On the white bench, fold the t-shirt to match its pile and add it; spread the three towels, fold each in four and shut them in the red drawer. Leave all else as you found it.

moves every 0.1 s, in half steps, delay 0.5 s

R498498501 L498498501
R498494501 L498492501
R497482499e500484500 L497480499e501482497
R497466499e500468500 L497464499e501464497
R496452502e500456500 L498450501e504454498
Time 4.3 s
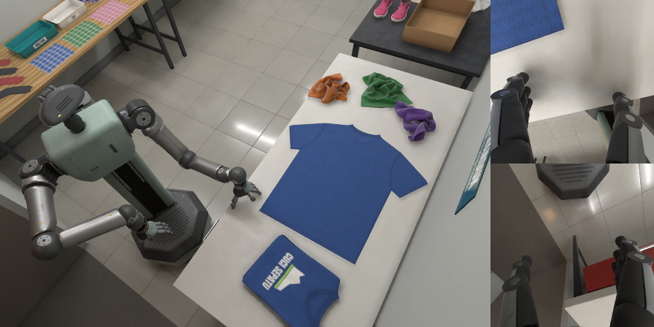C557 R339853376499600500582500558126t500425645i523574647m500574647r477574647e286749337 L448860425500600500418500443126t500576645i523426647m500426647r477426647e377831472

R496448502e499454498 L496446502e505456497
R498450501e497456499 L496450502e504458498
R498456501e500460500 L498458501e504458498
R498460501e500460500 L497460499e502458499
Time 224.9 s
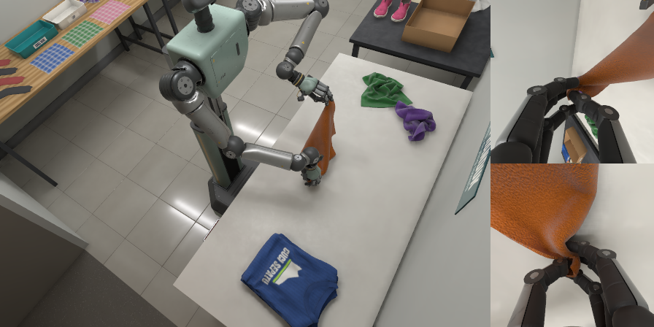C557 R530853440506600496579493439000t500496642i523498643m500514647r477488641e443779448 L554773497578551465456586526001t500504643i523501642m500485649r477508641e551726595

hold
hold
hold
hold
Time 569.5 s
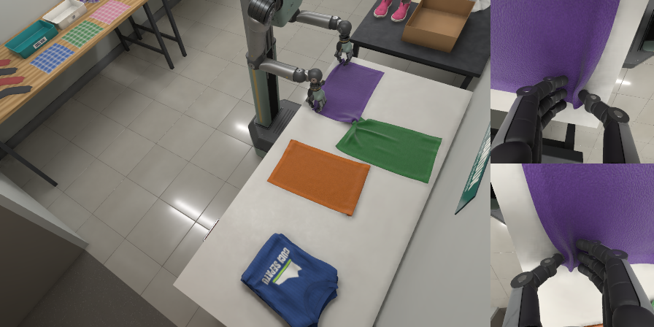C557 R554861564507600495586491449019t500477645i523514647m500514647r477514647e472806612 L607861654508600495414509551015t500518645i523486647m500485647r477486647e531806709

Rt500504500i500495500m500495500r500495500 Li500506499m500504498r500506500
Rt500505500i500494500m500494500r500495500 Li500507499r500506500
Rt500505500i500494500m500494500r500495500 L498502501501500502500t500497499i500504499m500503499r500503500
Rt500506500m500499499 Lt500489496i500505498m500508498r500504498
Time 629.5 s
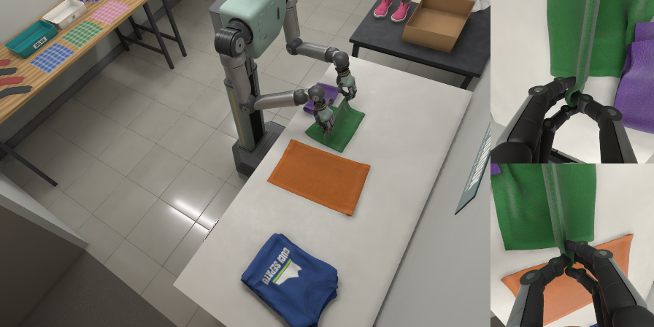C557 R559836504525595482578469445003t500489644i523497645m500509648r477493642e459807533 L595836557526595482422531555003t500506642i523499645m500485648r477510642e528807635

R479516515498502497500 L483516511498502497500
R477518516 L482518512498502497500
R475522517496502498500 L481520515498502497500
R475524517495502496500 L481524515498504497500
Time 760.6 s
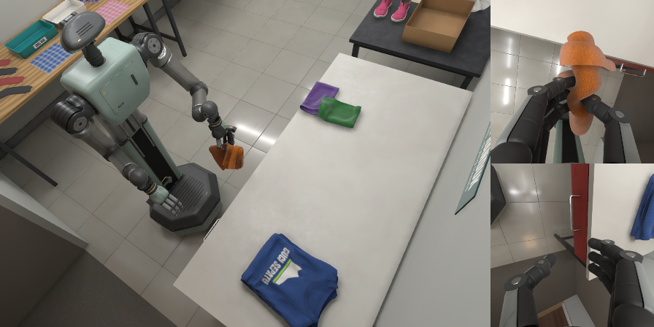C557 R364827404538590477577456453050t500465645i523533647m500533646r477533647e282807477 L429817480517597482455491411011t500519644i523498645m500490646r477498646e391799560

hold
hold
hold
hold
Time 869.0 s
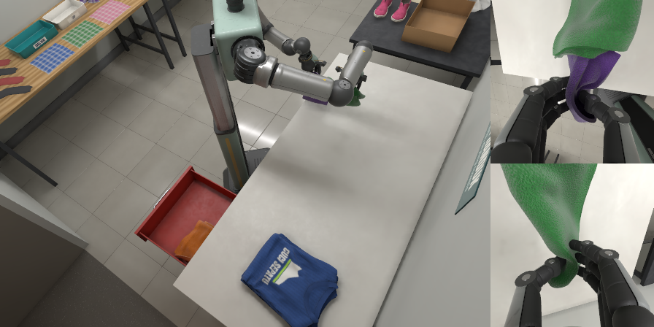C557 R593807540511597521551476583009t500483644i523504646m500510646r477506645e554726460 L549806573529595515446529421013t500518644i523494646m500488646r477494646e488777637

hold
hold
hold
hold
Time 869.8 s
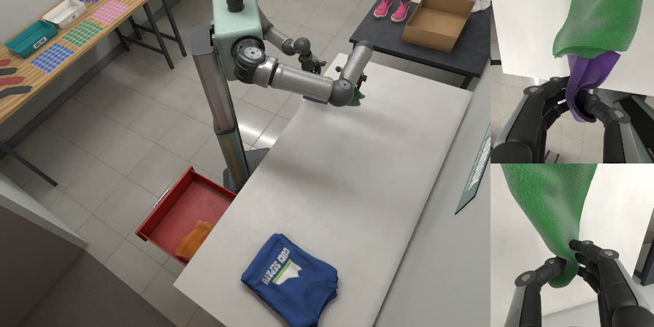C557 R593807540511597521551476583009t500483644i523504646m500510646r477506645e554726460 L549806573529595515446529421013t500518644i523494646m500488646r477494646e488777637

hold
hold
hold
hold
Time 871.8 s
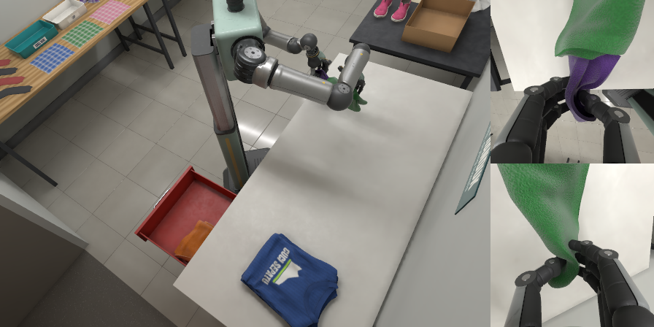C557 R593806534519597518577474558009t500484643i523503645m500510647r477505645e553725454 L560806578530595510428530437013t500518644i523494645m500488646r477494645e484781632

R493498489502526500500e504484498 L528498507502516500500
R493498489500526500500i500490495e506484503 L528496505502516498500
R495498491500526498500e502498502 L528498507504516498500
R493498493500524498500 L528498505502516500500
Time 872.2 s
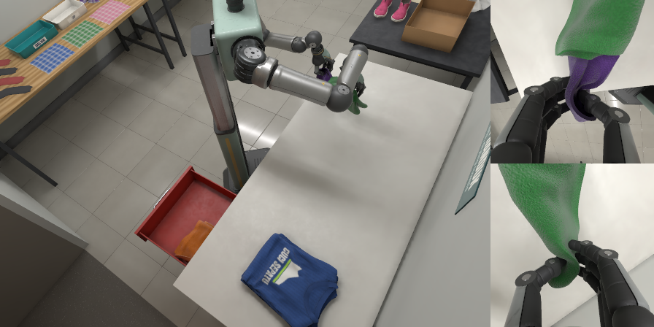C557 R592806531522596515586474543008t500484643i523503645m500510647r477505645e552725453 L566806580531595508421530446013t500518644i523495645m500488646r477495645e483783626

R493498493500522500500m500486494 L526496504502516500500
R494496495502522500500 L524496502502514498500
R494498495500520498500e505490507 L524496502502512498500
R492498497500520498500e509480509 L522498502502512500500
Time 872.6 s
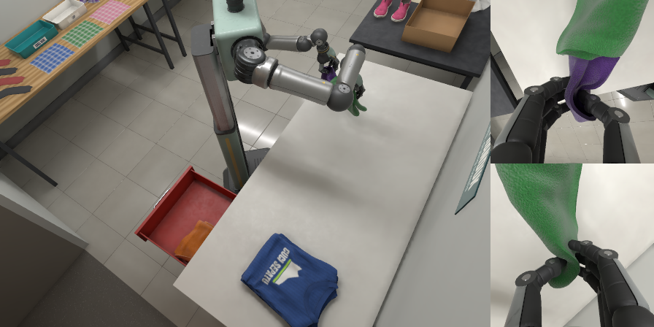C557 R592806529525596511593473526008t500484643i523503645m500510647r477505645e552723453 L573806581531595506415531456012t500518644i523495645m500488646r477495645e484784621

R494496497500518498500e507486509 L520498502502512500500
R494498497500516500500 L518498502502510500500
R494498497500514500500 L516496501502510498500
R494498497500512500500 L512496501502508498500
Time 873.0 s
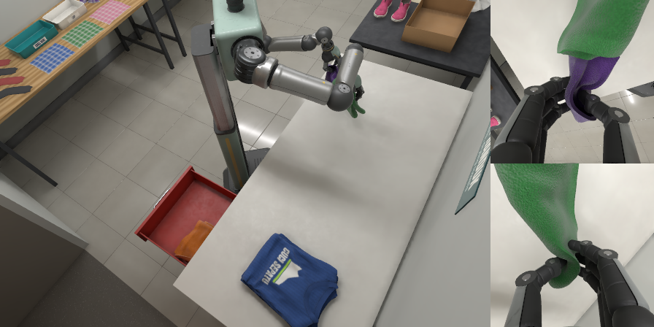C557 R591806527528596507595471509008t500484643i523503645m500510647r477505645e553723454 L579806582532595504411531467012t500518644i523495645m500488646r477495645e486784615

R496498498500508500500 L506498501500506500500
hold
hold
hold
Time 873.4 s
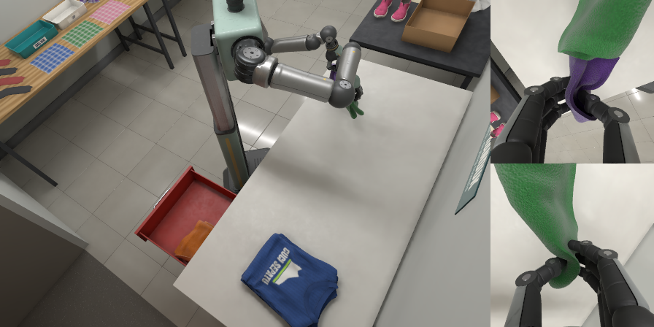C557 R590806527529596504596471497008t500484643i523503645m500510647r477505645e554721455 L584806582532595503408531475012t500518644i523495645m500488646r477495645e488784612

hold
hold
hold
hold
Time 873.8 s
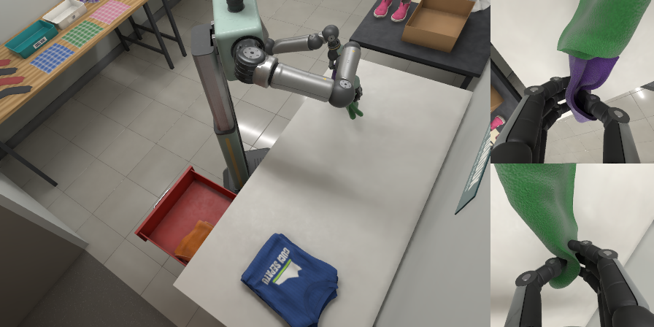C557 R590806526529596503595471494008t500484643i523503645m500510647r477505645e554722456 L585806582531595502408531477012t500518644i523495645m500488646r477495645e489784610

hold
hold
hold
hold
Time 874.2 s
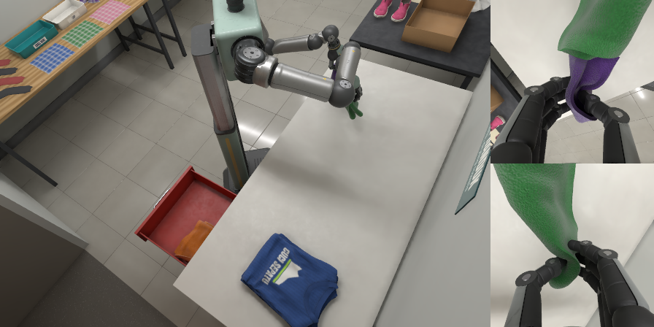C557 R590806526529596503595471494008t500484643i523503645m500510647r477505645e554722456 L585806582532595502408531477012t500518644i523495645m500488646r477495645e489784610

hold
hold
hold
hold
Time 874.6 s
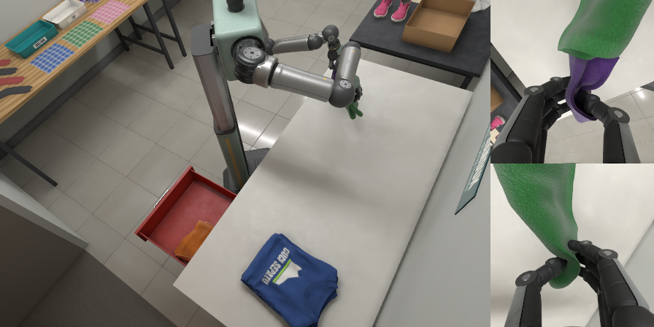C557 R590806526529596503595471494008t500484643i523503645m500510647r477505645e554722456 L585806582532595502408531477012t500518644i523495645m500488646r477495645e489784610

hold
hold
hold
hold
hold
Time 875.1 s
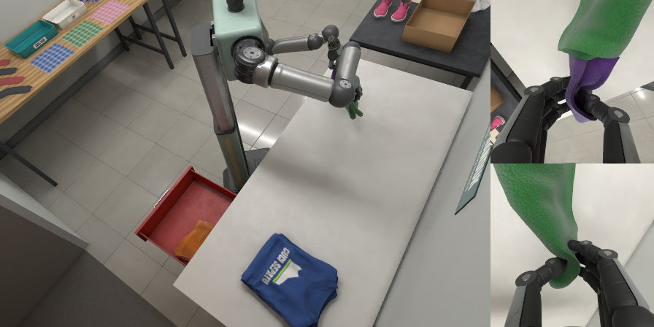C557 R590806526529596503595471494008t500484643i523503645m500510647r477505645e554722456 L585806582532595502408531477012t500518644i523495645m500488646r477495645e489784610

B495501497
B487503492
B477506485
R488492501 B468509479
B459512474
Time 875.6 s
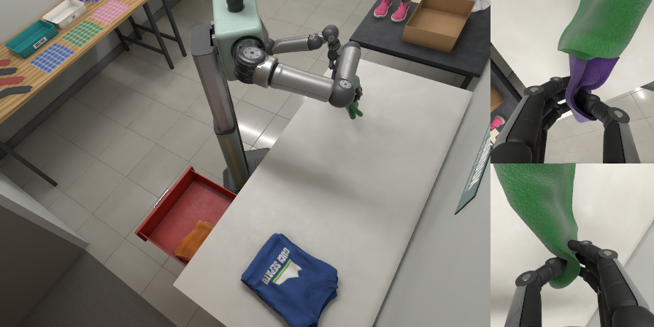C557 R590806526529596503595471494008t500484643i523503645m500510647r477505645e554722456 L585806582532595502408531477012t500518644i523495645m500488646r477495645e489784610

B451514470
B446515466
B441517462
B438518460
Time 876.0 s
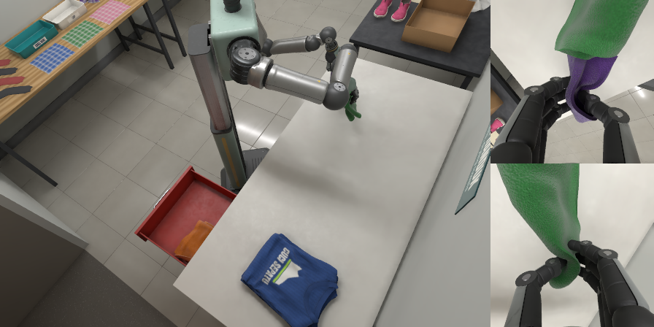C557 R581806522529596502595471490008t500484643i523503645m500510647r477505645e541721453 L578806578531595501407531481012t500518644i523495645m500488646r477495645e482785611

R500500502 B434519458
B435519458
B436519458
Lt500479490 B437519459
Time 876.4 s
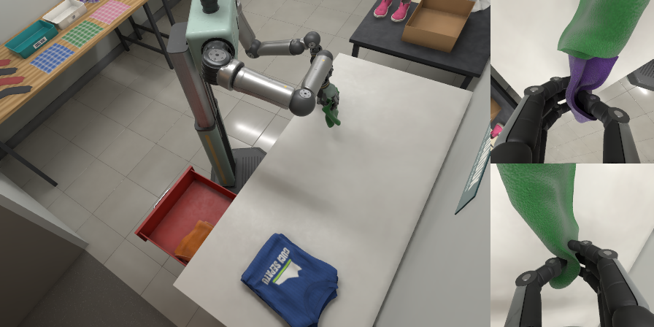C557 R554806514529596499594471480008t500484643i523502645m500510647r477505645e509721449 L557806570532595497405531490012t500518644i523495645m500488646r477495645e466784612

B440517462
B445516465
B450514468
B455512471
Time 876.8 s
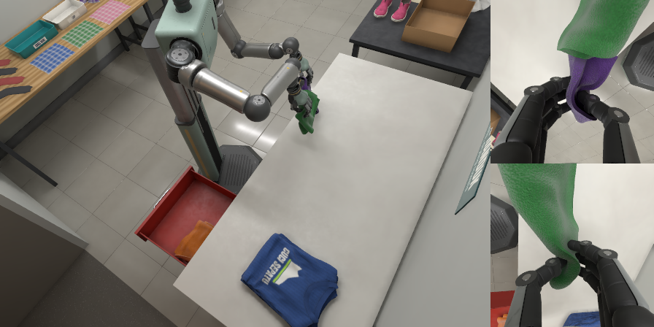C557 R520806508529596495590471468008t500484643i523502645m500510647r477505645e467722449 L531806562531595493405531503012t500517644i523495645m500488646r477495645e446784616

B463510476
B472508482
B482505488
B492502494
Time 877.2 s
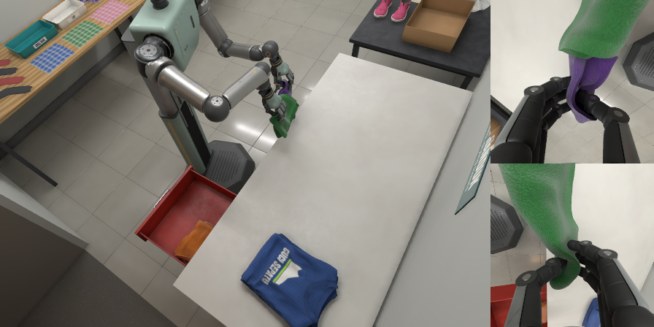C557 R492806506528596492586471459008t500484643i523502645m500510647r477505645e432722454 L508806559530595490406531513012t500517644i523495645m500488646r477496645e429784621

B498498498
B498491498
B496482495
B493473492
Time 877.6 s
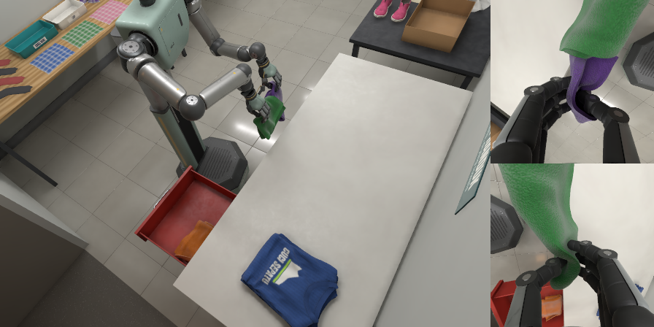C557 R476806506528595490584471454008t500484643i523502645m500510647r477505645e414722457 L495806559530595488407531518012t500517644i523495645m500488646r477496645e421784625

B491465489
B489458487
B487452485
B486447484
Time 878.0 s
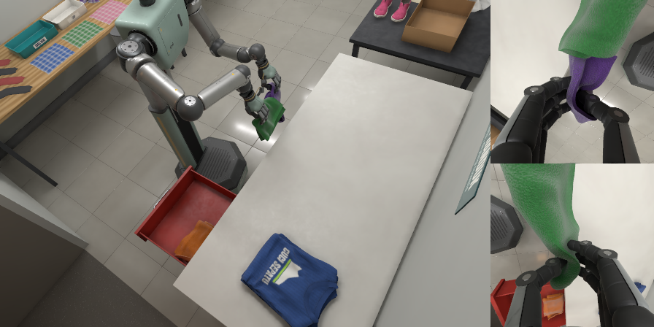C557 R474807501527596489583471453008t500484643i523502645m500510647r477505645e410722454 L494807553529595488407531519012t500517644i523495645m500488646r477496645e419784621

B485443482
B484438481
B483436480
B483433479
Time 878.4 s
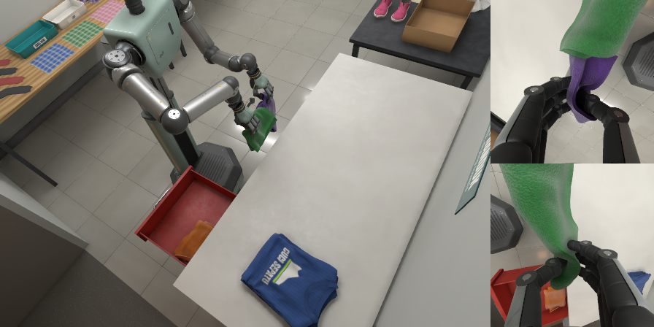C557 R460806483527596489581471450008t500484643i523502645m500510647r477505645e395722437 L481806534529595487408531523012t500517644i523495645m500488646r477496645e410784604

B482433478
B482432478
B482434480
B483436480
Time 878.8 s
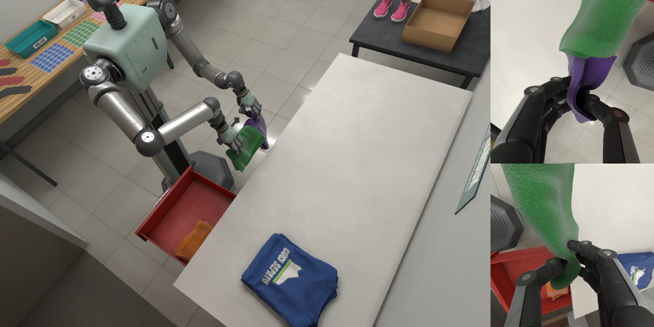C557 R439806455526596487579471445008t500484643i523502645m500510647r477505645e371722413 L463806505528595485409531528012t500517644i523495645m500488646r477496645e395784579

B485442482
B486446483
B488452485
B489457486
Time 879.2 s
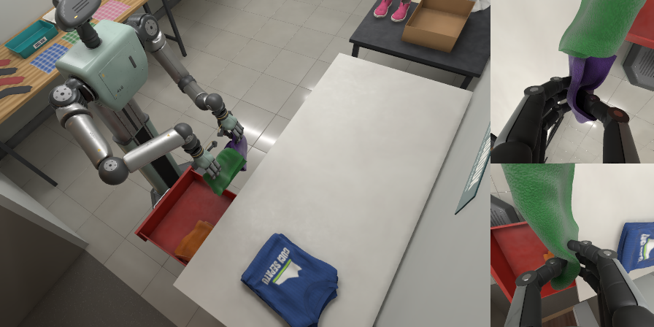C557 R413806425526596485575471440008t500484643i523502645m500510647r477505645e342722387 L440806473527595484411531534012t500517644i523495645m500488646r477496645e377784551

B491464488
B492471491
B495479494
B497488496
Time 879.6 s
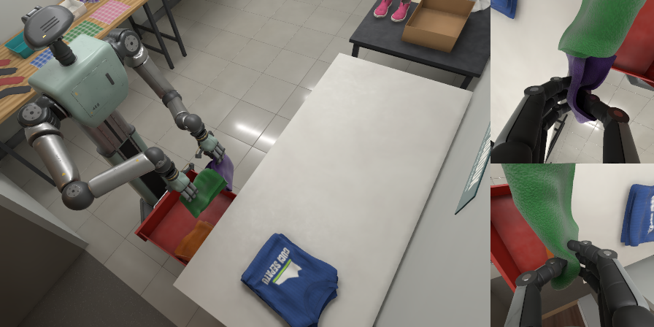C557 R388806399525596484571471436008t500485643i523502645m500510647r477505645e318722368 L418806446526595482413531539011t500517644i523495645m500488646r477496645e362784530

hold
hold
hold
hold
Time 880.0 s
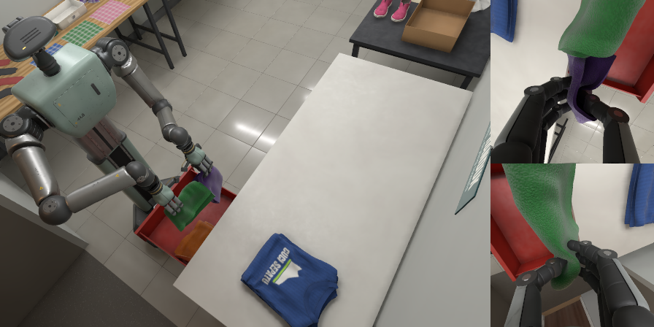C557 R376806389525596484570471434008t500485643i523502645m500510647r477505645e305722358 L408806435526595482414531541011t500517644i523495645m500488646r477496645e352784519

hold
hold
hold
hold
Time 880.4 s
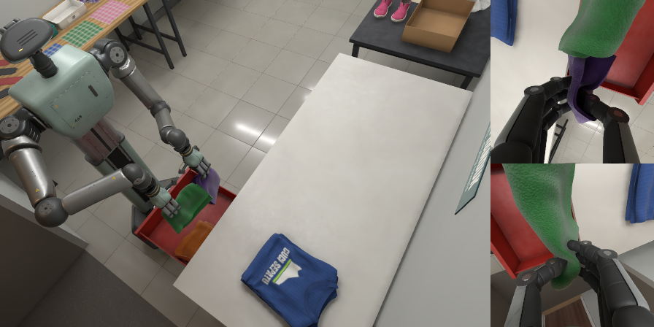C557 R377806389524596483570471434008t500485643i523502645m500510647r477505645e304722358 L409806435525595481414531541011t500517644i523495645m500488646r477496645e352784518

hold
hold
hold
hold
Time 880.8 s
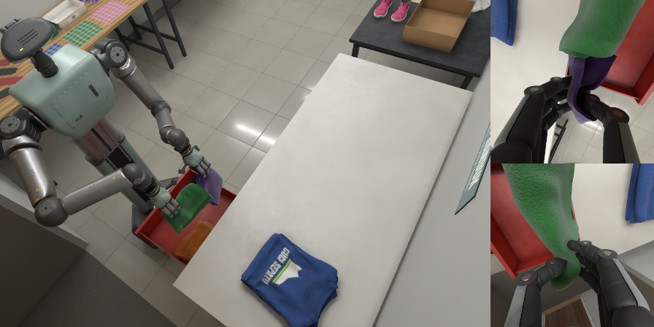C557 R376806389524596483569471434008t500485643i523502645m500510647r477505645e303722357 L408806434526595481414531541011t500517644i523495645m500488646r477496645e352784518

hold
hold
hold
hold
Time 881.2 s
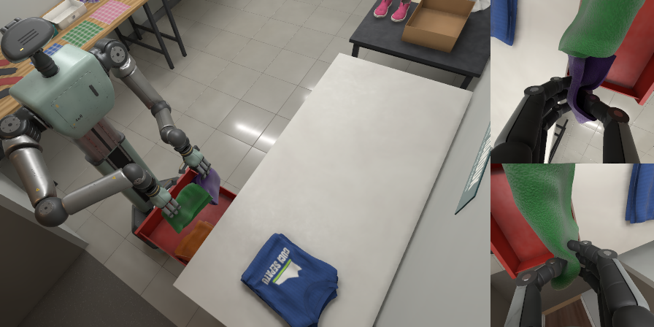C557 R376806389524596483570471434008t500485643i523502645m500510647r477505645e303722357 L408806435525595481414531541011t500517644i523495645m500488646r477496645e352784518

hold
hold
hold
hold
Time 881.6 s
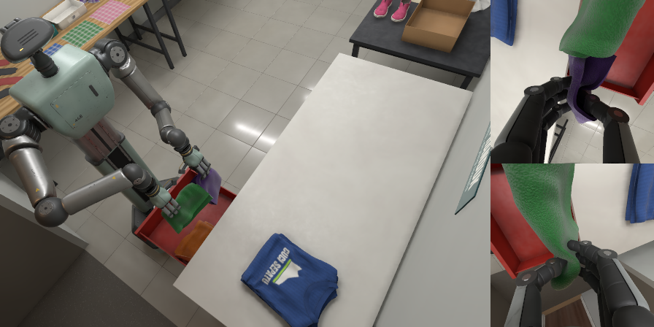C557 R376806389524596483570471434008t500485643i523502645m500510647r477505645e303722357 L408806435526595481414531541011t500517644i523495645m500488646r477496645e352784518

hold
hold
hold
hold
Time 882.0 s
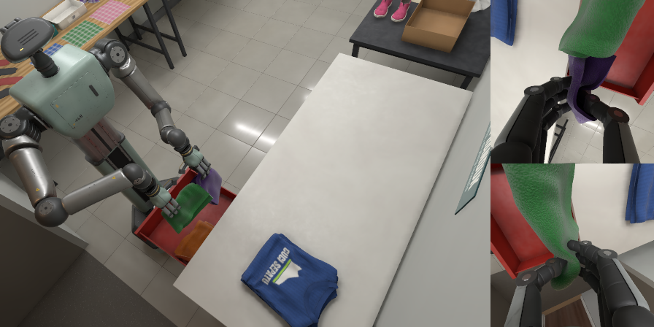C557 R376806389524596483570471434008t500485643i523502645m500510647r477505645e303722357 L408806435526595481414531541011t500517644i523495645m500488646r477496645e352784518

hold
hold
hold
hold
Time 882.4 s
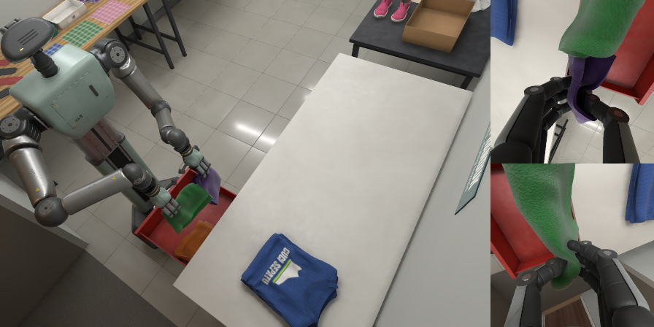C557 R376806389524596483570471434008t500485643i523502645m500510647r477505645e303722357 L408806435525595481414531541011t500517644i523495645m500488646r477496645e352784518

hold
hold
hold
hold
hold
